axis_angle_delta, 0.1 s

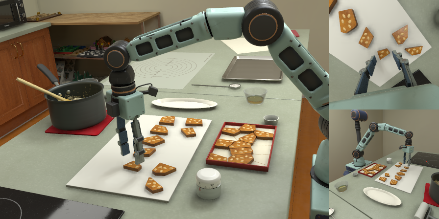R 577 147 63, 0 0 -100, -87 49 0, 59. Base. Camera 130 945 574, 36 -85 -39, -93 -36 -8

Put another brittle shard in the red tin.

position: 0.0 0.0 -0.8; rotation: -0.08 1.00 0.00 0.1
base: 0.0 0.0 0.0
